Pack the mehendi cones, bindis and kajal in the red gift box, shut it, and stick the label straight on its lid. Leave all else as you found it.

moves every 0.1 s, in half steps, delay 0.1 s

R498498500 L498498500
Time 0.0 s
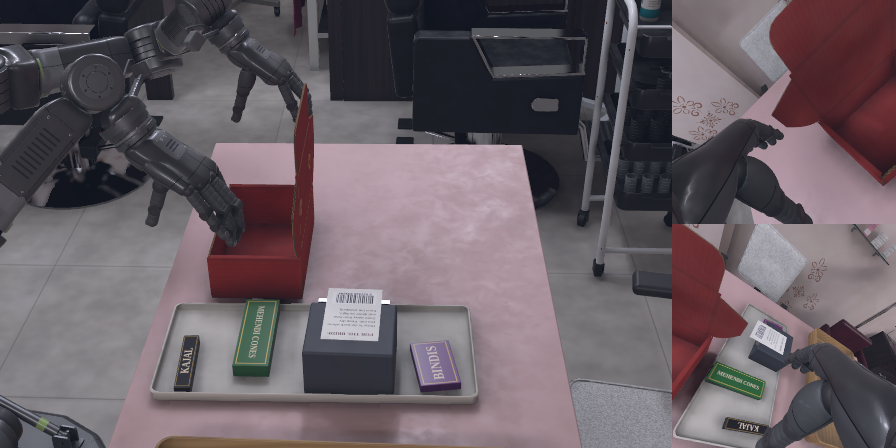C533 R448672524500600500597500477096t515488623i521606624m504606625r487607622l472604602e373664484 L465689631500600500403500523096t515512623i521394624m504394625r487393622l472396602e406682694

hold
R498498502502500498500
R499500506507502497500
R500502510511504498500
R503502517517504497500e498504498
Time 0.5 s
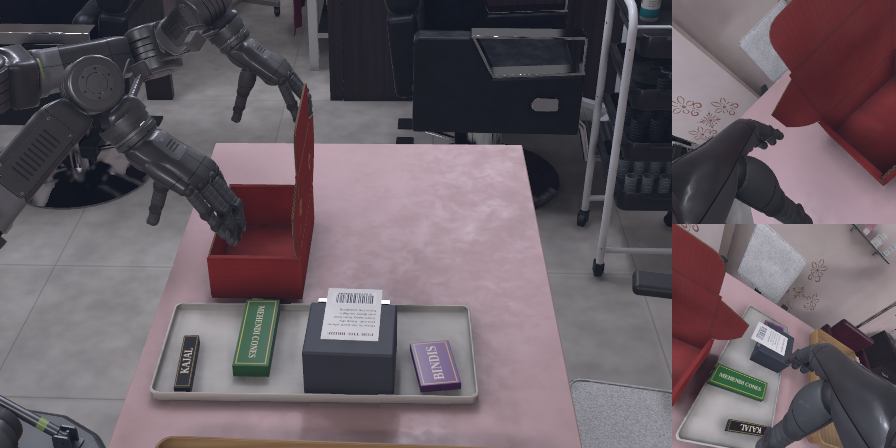C533 R449673525501600503597500476096t515488623i521606624m504606625r487607622l472604602e373664484 L465689631500600500403500523096t515512623i521394624m504394625r487393622l472396602e406682694

R504502521521504496500e497504495
R505502525525506495500e495506493
R504504531529508495500e495510493
R505502536536510495500e495512493
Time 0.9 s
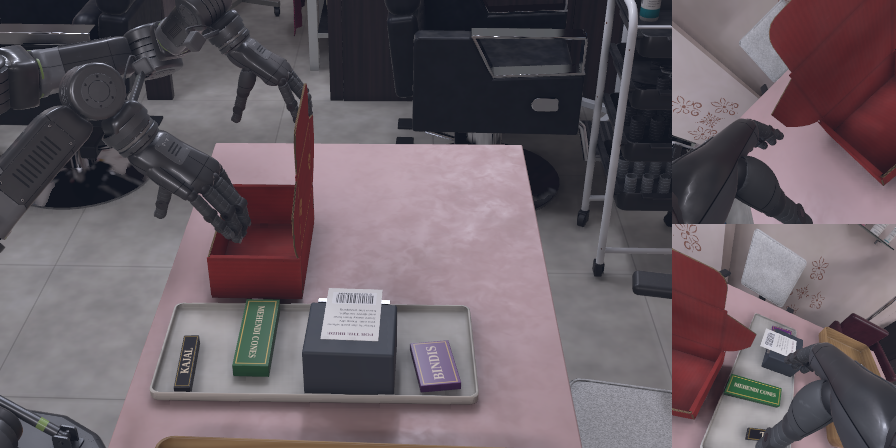C533 R450673530504598518596501472096t515488623i521606624m504606625r487607622l472604602e372665483 L465689631500600500403500523096t515512623i521394624m504394625r487393622l472396602e406682694

R505500540542510496500e495514493
R502498543547512499500e494516491
R501496547551514501500e494516491
R501492549557516503500e494516491
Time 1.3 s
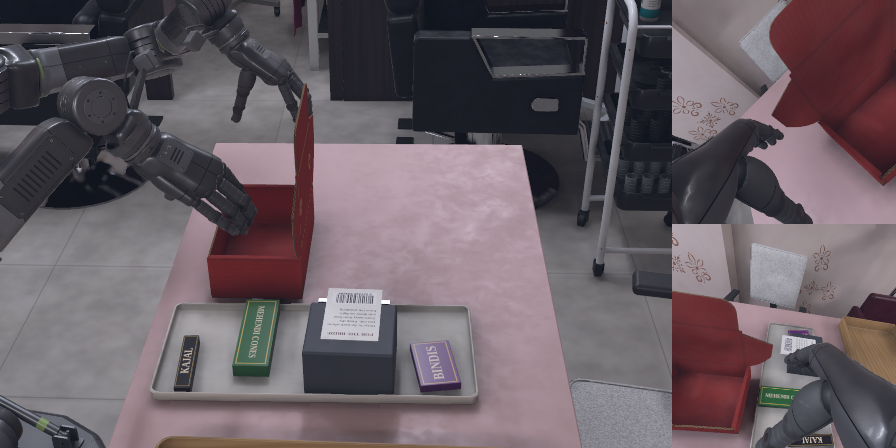C533 R451674540509588546594508466096t515488623i521606624m504606625r487607622l472604602e371668482 L465689631500600500403500523096t515512623i521394624m504394625r487393622l472396602e406682694

R499486549562518506500e490516488
R495480548568518509500e487518485
R493476546571520513500e490520488
R494470544576520518500e488522488
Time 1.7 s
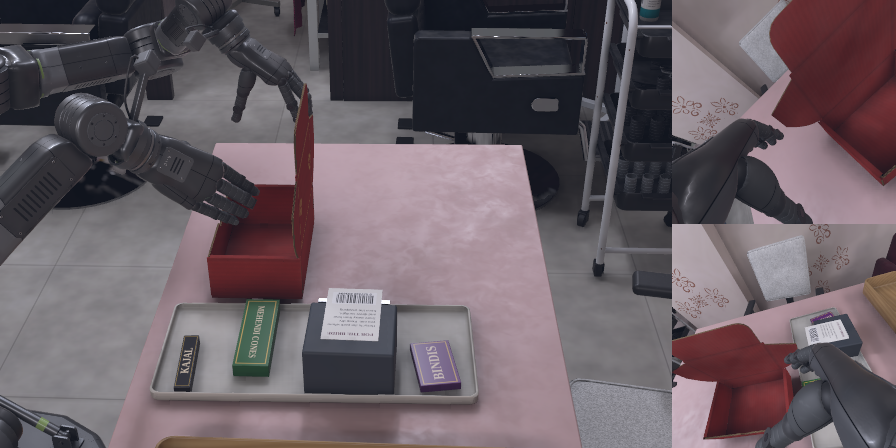C533 R452670552513561578588529463096t515488623i521606624m504606625r487607622l472604602e369671479 L465689631500600500403500523096t515512623i521394624m504394625r487393622l472396602e406682694

R493466537579520523500e488522488
R492460531584520528500e486522487
R491458525587520535500e486522487
R491454517592518542500e484522487
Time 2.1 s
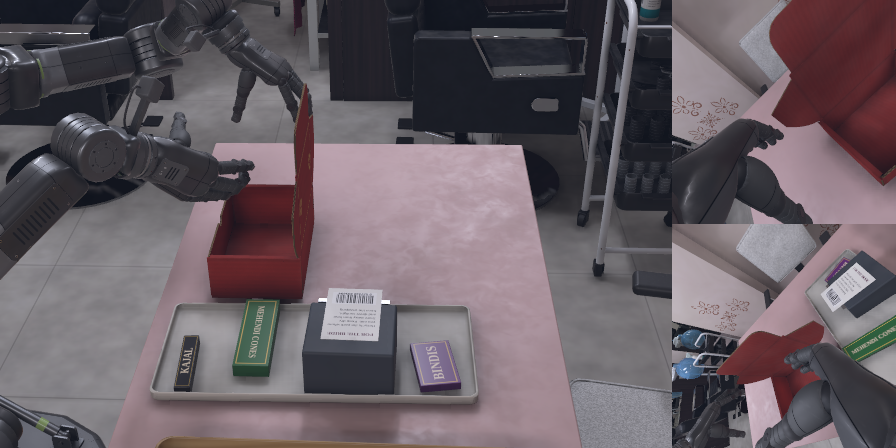C533 R451661560520512597576561477096t515488623i521606624m504606625r487607622l472604602e367675477 L465689631500600500403500523096t515512623i521394624m504394625r487393622l472396602e406682694

R489458514596514553500e486520489
R490464512600510564500e486516489
R492472511608506577500e489514492
R497482504610504586500e489514492
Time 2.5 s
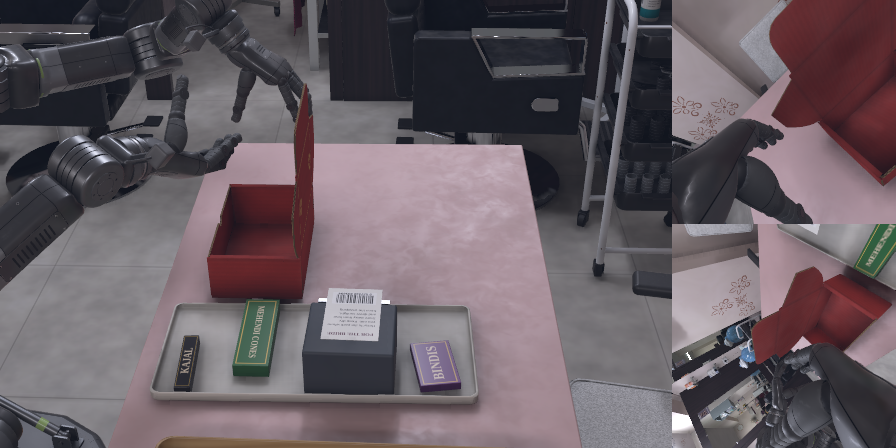C533 R450651563537458583544586524096t515488623i521606624m504606625r487607622l472604602e363678474 L465689631500600500403500523096t515512623i521394624m504394625r487393622l472396602e406682694

R505492493610504594500e489512492
R516508481611504600500e489512492
R524526472613506605500
R527546464612510607500
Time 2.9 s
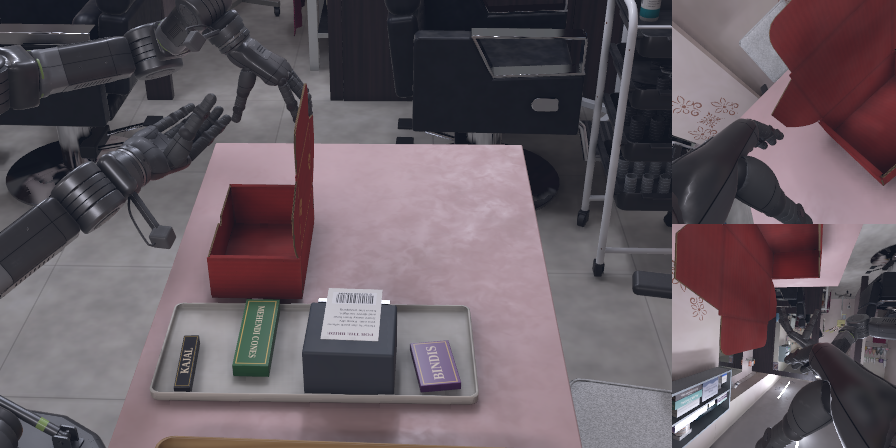C533 R454651559575446538495553585096t515488623i521606624m504606625r487607622l472604602e361680472 L465689631500600500403500523096t515512623i521394624m504394625r487393622l472396602e406682694

R528564460612512609500
R526582458614516609500
R523582455609520602500
R524554458598520586500
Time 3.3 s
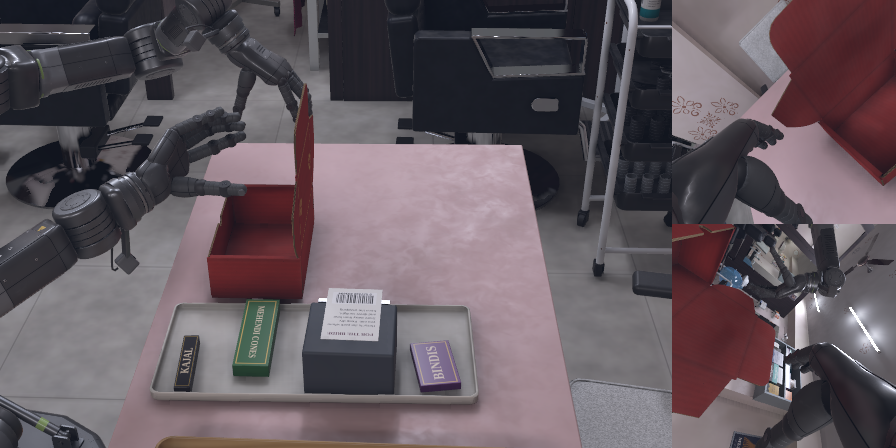C533 R461667549600501504496468595096t515488623i521606624m504606625r487607622l472604602e359683471 L465689631500600500403500523096t515512623i521394624m504394625r487393622l472396602e406682694

R528502459587520565500
R531460463578518549500e516494511
R526444468574514540500e520498514
R521446475572510540500e519502516
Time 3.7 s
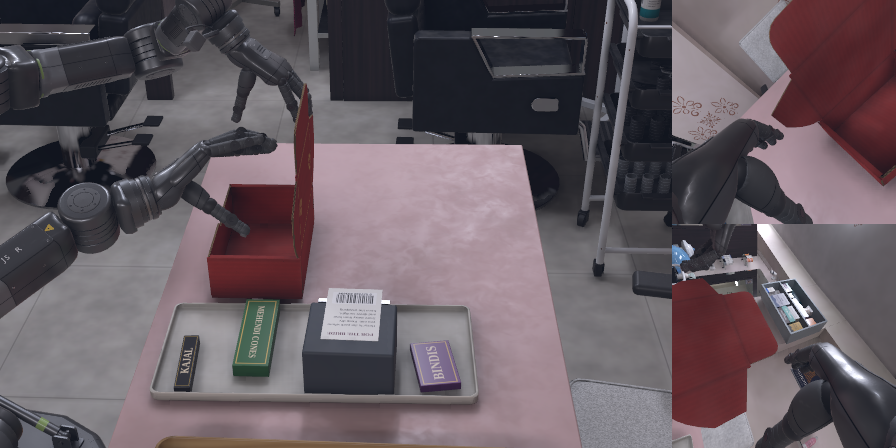C533 R467669541590542505532425558096t515488623i521606624m504606625r487607622l472604602e359683471 L465689631500600500403500523096t515512623i521394624m504394625r487393622l472396602e406682694

R516452479570506540500e519502516
R510458488568504541500e521498516
R513476498568506551500e528494522
R514494511563510563500e539484532
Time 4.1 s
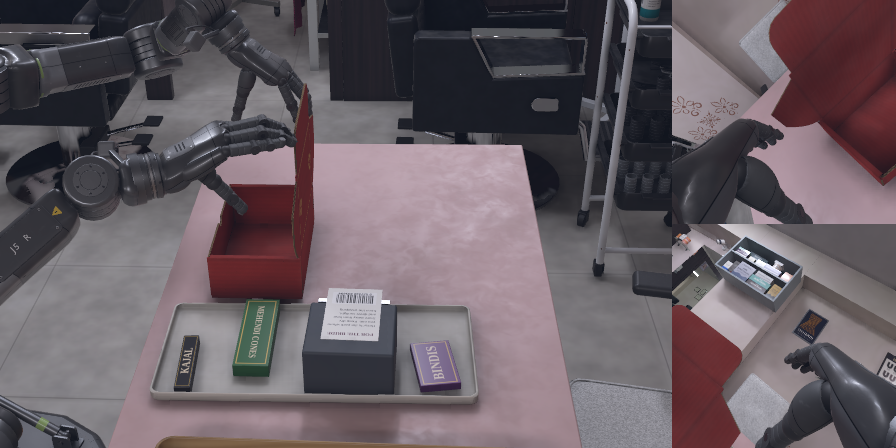C533 R470661538576559528557420516096t515488623i521606624m504606625r487607622l472604602e363683474 L465689631500600500403500523096t515512623i521394624m504394625r487393622l472396602e406682694

R510512522552512569500
R497522528538512566500
R487520528529512562500
R477520526522510557500
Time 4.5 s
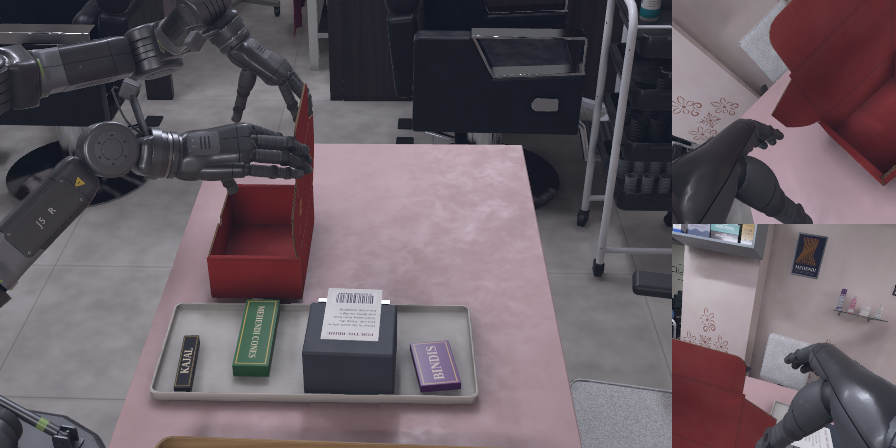C533 R471664544547575547588454486096t515488623i521606624m504606625r487607622l472604602e371679481 L465689631500600500403500523096t515512623i521394624m504394625r487393622l472396602e406682694

R469518523510508553500
R464518505496506542500e518476522
R462516485482506533500e510478514
R464516463469504525500e501478504
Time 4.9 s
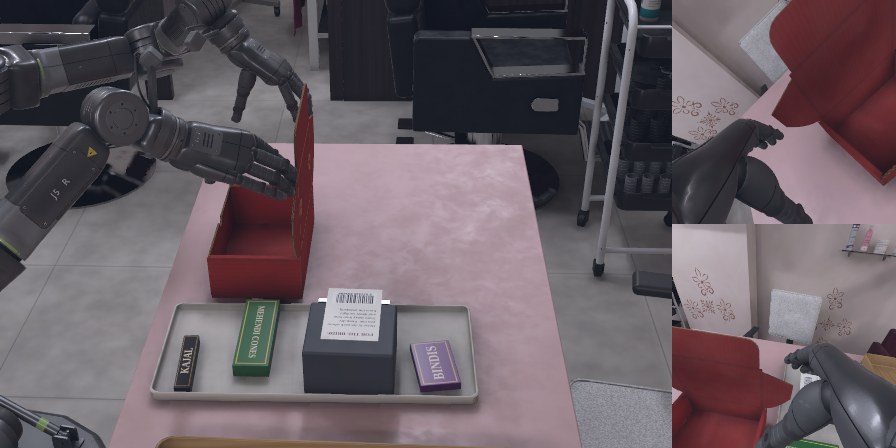C533 R464669547522585548597487479096t515488623i521606624m504606625r487607622l472604602e376673486 L465689631500600500403500523096t515512623i521394624m504394625r487393622l472396602e406682694

R465512451462502517500e498474500 L496496497
R466510445461502515500e496478497
R468504445463502513500e493480495
R468502451467502512500e493482495
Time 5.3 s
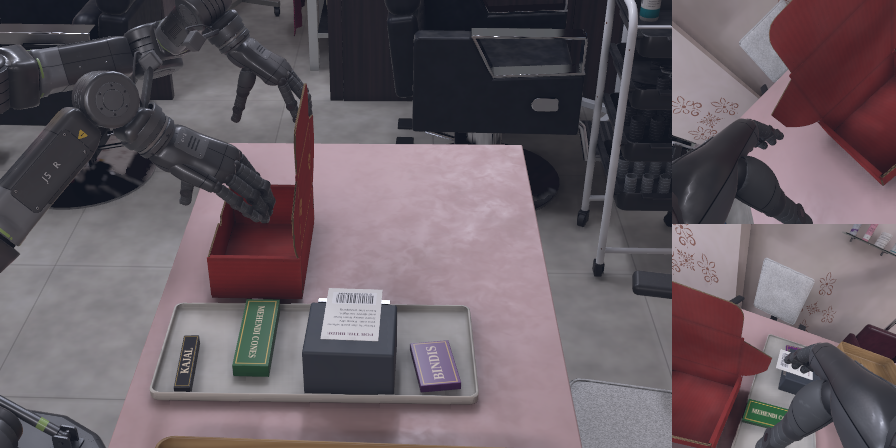C533 R456672536511596525598495479096t515488623i521606624m504606625r487607622l472604602e375669486 L465689631500600500403500523096t515512623i521394624m504394625r487393622l472396602e406682694

R471500458471502511500e498486500
R474498465476502510500
R477496469480502508500
R482496476486502508500 L498498500
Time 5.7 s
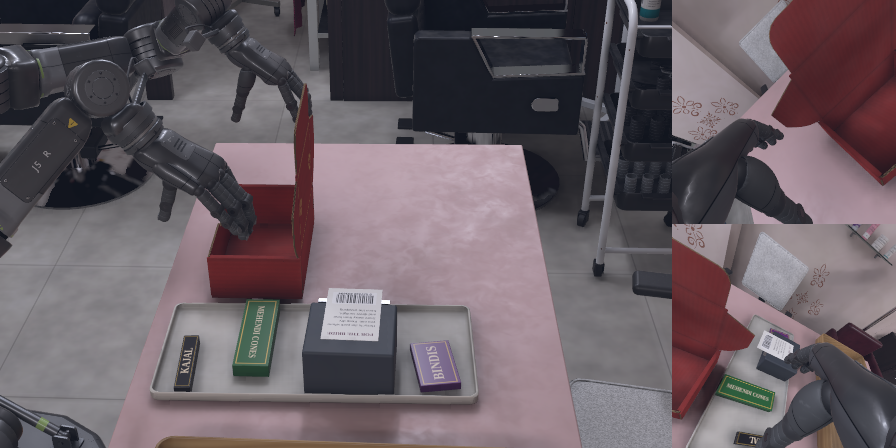C533 R451673527503600506597498478096t515488623i521606624m504606625r487607622l472604602e374666485 L465688631500600500403500523096t515512623i521394624m504394625r487393622l472396602e406682694

R487496483491502506500
R492498490
R495498495498500502500
hold
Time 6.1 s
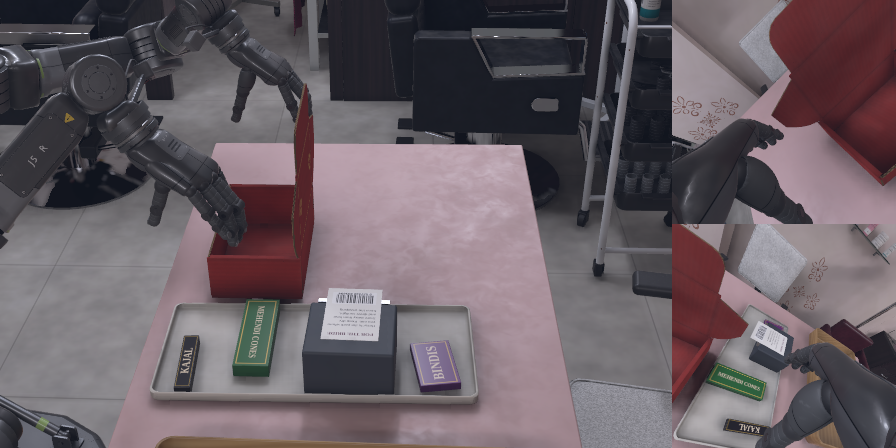C533 R449673524500600500597500477096t515488623i521606624m504606625r487607622l472604602e373664485 L465689631500600500403500523096t515512623i521394624m504394625r487393622l472396602e406682694

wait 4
R496496499
hold
R496496499
R496496499
hold
hold
B502500501
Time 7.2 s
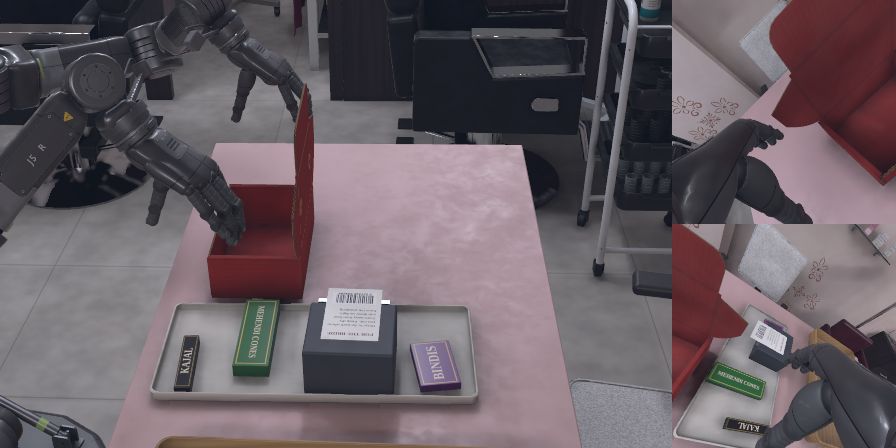C533 R448672524499600500597501477096t515488623i521606624m504606625r487607622l472604602e373664485 L465689631500600500403500523096t515512623i521394624m504394625r487393622l472396602e406682694

B510502503
B523505506
B536509509
B546511511
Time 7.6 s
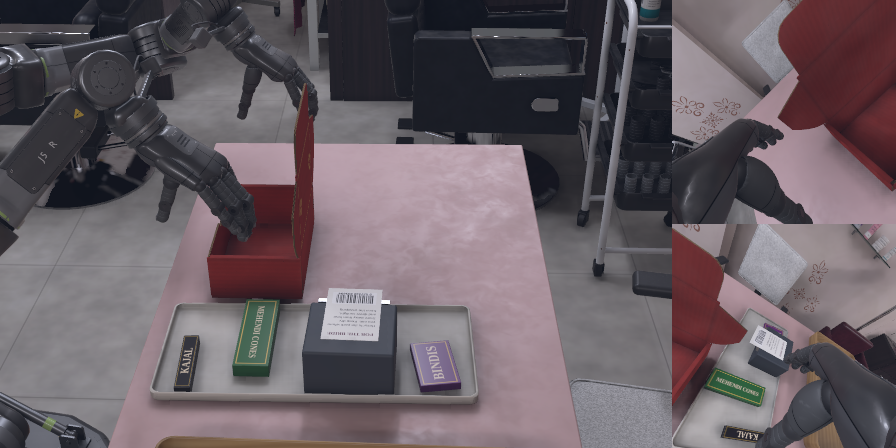C533 R454671525500600500598500478096t515488623i521606624m504606625r487607622l472604602e378664485 L470688633501600500402501522096t515512623i521394624m504394625r487393622l472396602e409682694

B551512513
B550512513
B545511512
B537509510
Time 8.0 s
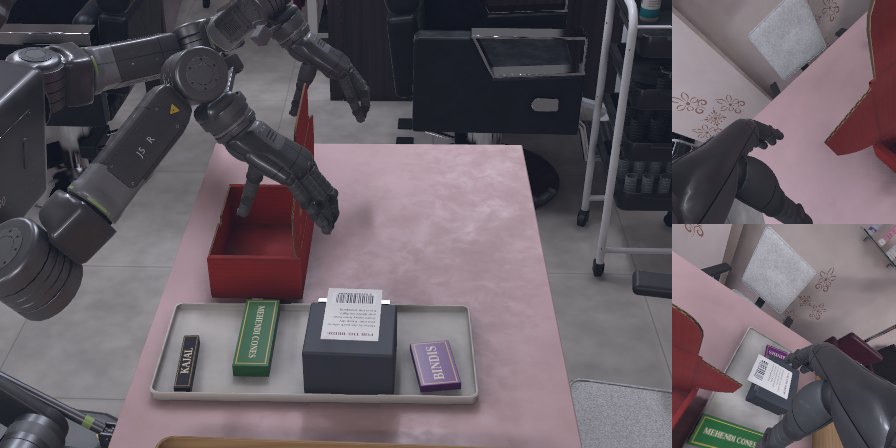C533 R481673531499600500598501482096t515488623i521606624m504606625r487607622l472604602e404664488 L492689639499600500402499518096t515512623i521394624m504394625r487393622l472396602e427682698

B525506507
B512503503
R491496496500500498500
hold
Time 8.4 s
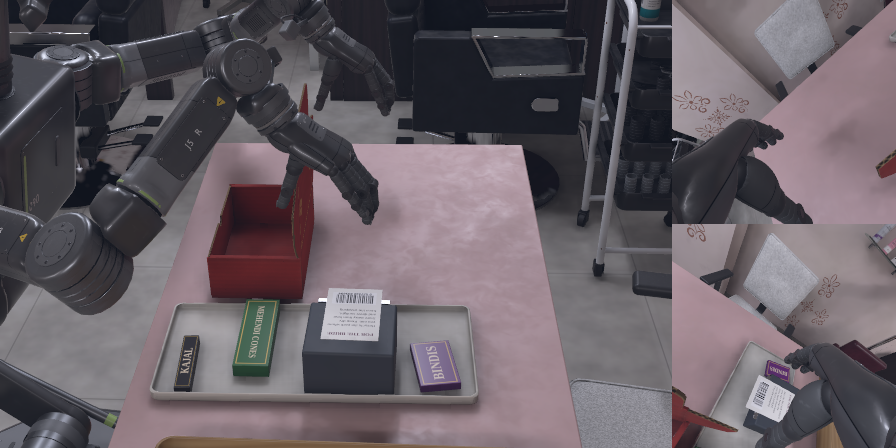C533 R491672534499600500599501483096t515488623i521606624m504606625r487607622l472604602e418663489 L500689642499600500401500517096t515512623i521394624m504394625r487393622l472396602e436682701

hold
hold
hold
hold
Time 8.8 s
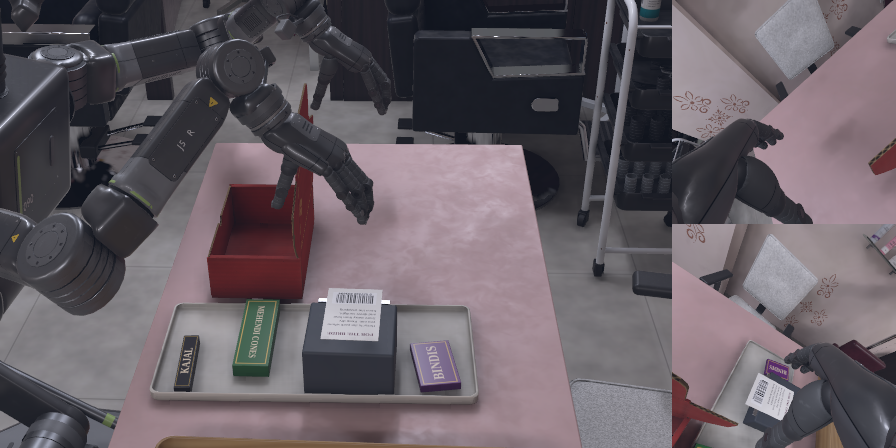C533 R490672534500600500599500483096t515488623i521606624m504606625r487607622l472604602e417664489 L500689642500600500401500517096t515512623i521394624m504394625r487393622l472396602e436682700

hold
hold
R496496499
hold
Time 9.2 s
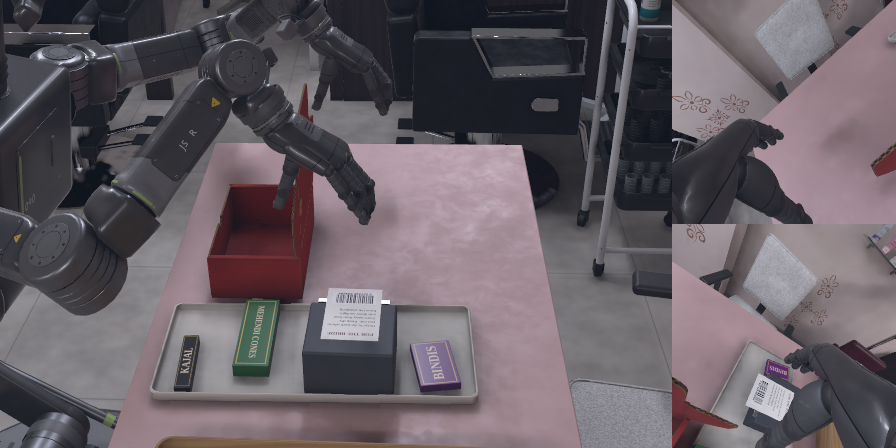C533 R490672534500600500599500483096t515488623i521606624m504606625r487607622l472604602e418664489 L500688642500600500401500517096t515512623i521394624m504394625r487393622l472396602e437682700

R494504499t500504501i500496501m500496500r500496500l500497502
R481516494500498500500t500510501i500490501m500490500r500490500l500493504
R465532491t500510501i500488501m500488500r500488500l500491504
R450548486500496500500t500512500i500488500m500488500r500488500l501491504
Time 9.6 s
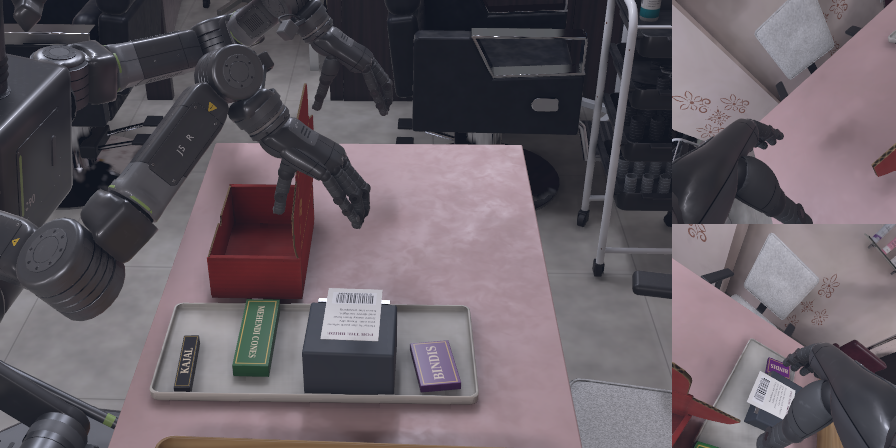C533 R488675533500600500599500484089t515495624i521598626m504599625r488600622l472600605e417665488 L500689642500600500401500517096t515512623i521394624m504394625r487393622l472396602e437682700

R440560485500494500500t500503500i500499500m500499500r500494500l501495502
R432568483500494500500t500516501i500493501m500496500r500495500l500495502
R430568485500494500500t500504500i500497500m500496500
R436564486500494500500i500497500r500497500
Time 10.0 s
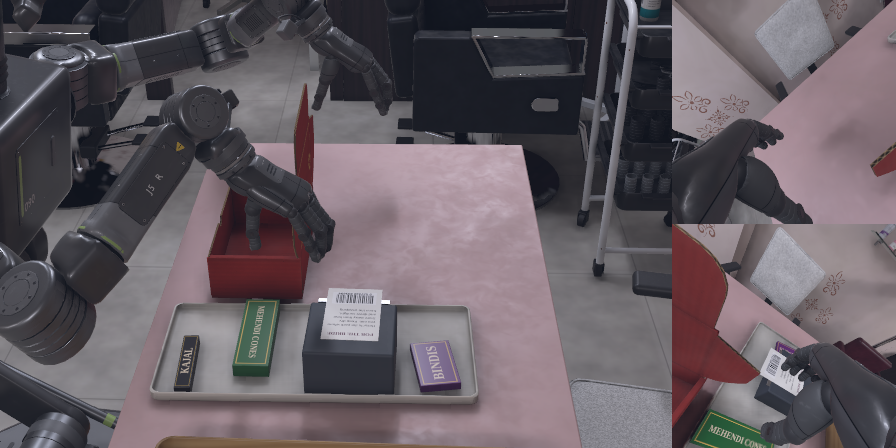C533 R476688531500600500599500487068t515507625i521589626m504592625r488590622l472591608e409673479 L500689642500600500401500517096t515512623i521394624m504394625r487393622l472396602e437682700

R445554488502494500500i500499499m500497500
R457542490t500514499i500495500m500496500
R473526493500498502500t500499500i500501500m500499500
R486510497t500497500i500501500
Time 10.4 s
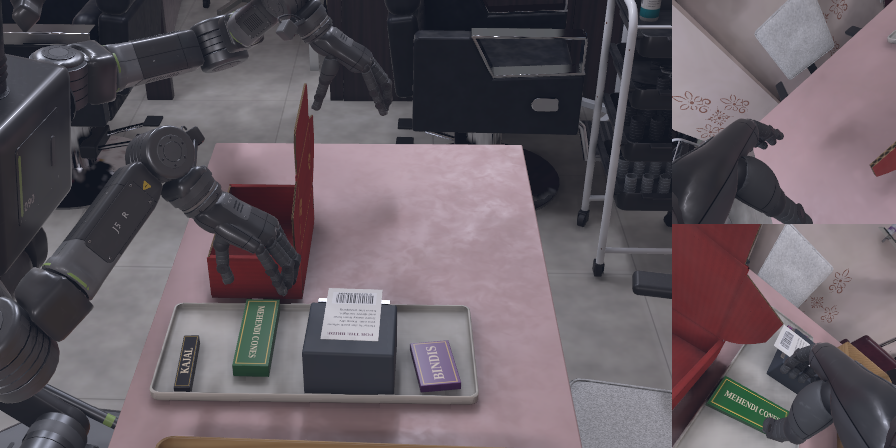C533 R465698529501600500600499491058t515513624i521585626m504587625r488588622l472590609e399680471 L500688642500600500401500517096t515512623i521394624m504394625r487393622l472396602e437682700

hold
hold
hold
R498516500500498500500e493502495
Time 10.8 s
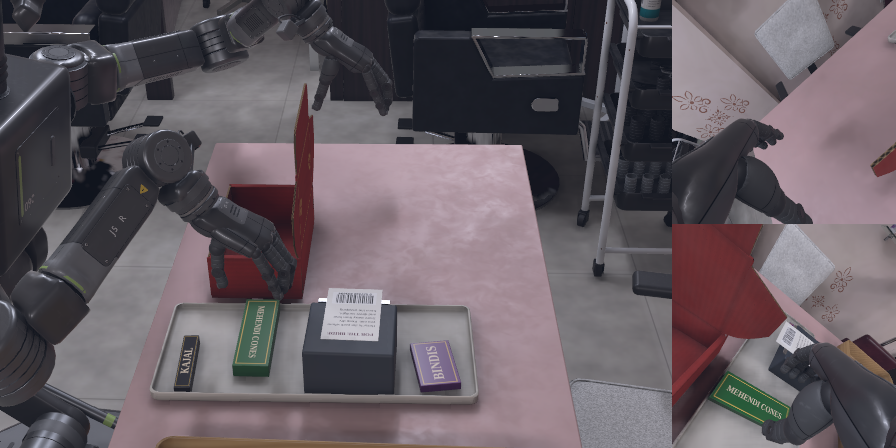C533 R465699528500600500600500491066t515507625i521587626m504587625r488588622l472590609e398681471 L500689642500600500401500517096t515512623i521394624m504394625r487393622l472396602e437682700

R498536500
R500554500500496500500
R500562500502496498500
R500562500502496498500
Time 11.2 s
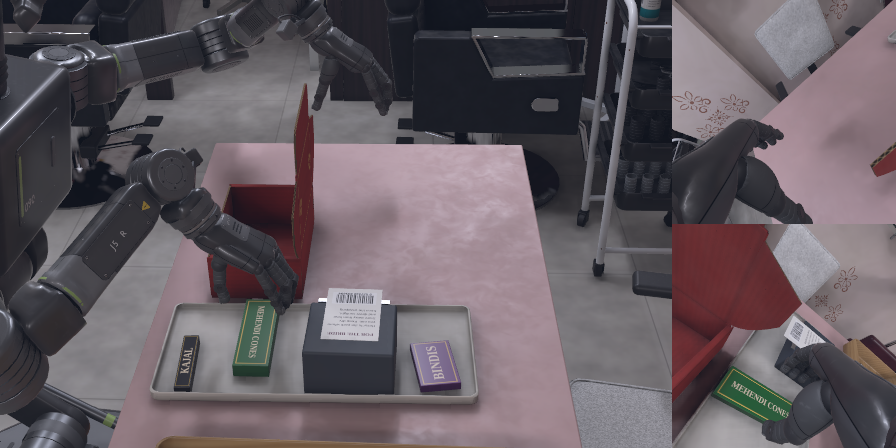C533 R465707528500600500600500493066t515507624i521587626m504587625r488588622l472590609e396683470 L500689642500600500401500517096t515512623i521394624m504394625r487393622l472396602e437682700

R498552500500496500500
R500542500
R500534500
R498528500
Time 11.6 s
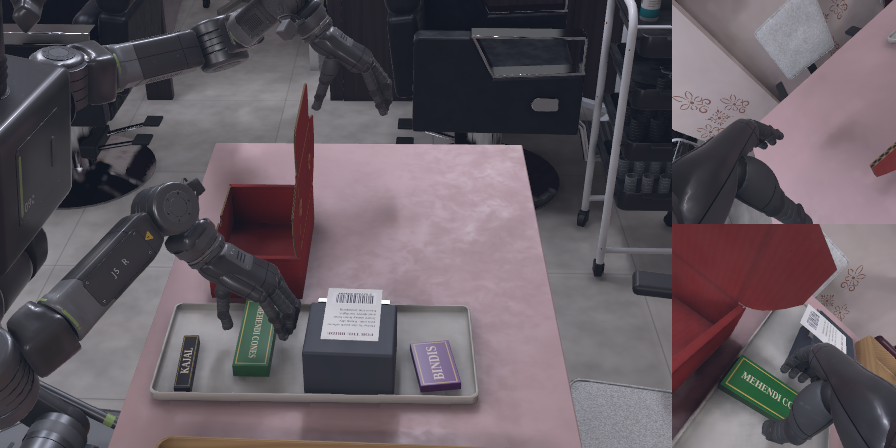C533 R465718528500600500600500495066t515507624i521587626m504587625r488588622l472590609e393688469 L500688642500600500401500517096t515512623i521394624m504394625r487393622l472396602e437682700

R496526499
R498516502
hold
hold
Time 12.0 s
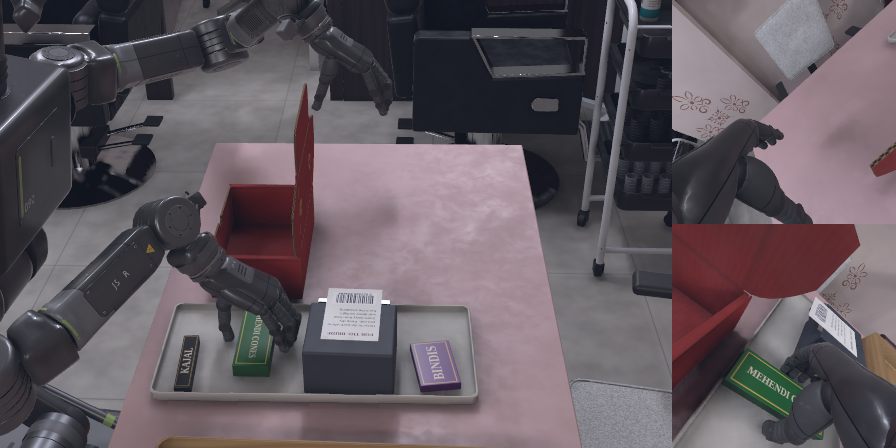C533 R465723529500600500600500495066t515507624i521587626m504587625r488588622l472590609e392691468 L500688642500600500401500517096t515512623i521394624m504394625r487393622l472396602e437682700

R498498500
hold
Rt500505500i500496500m500495500r500495500l500494500
hold
Ri500496500m500495500r500495500l500495500
Rt500504500i500495500m500495500r500495500l500494500
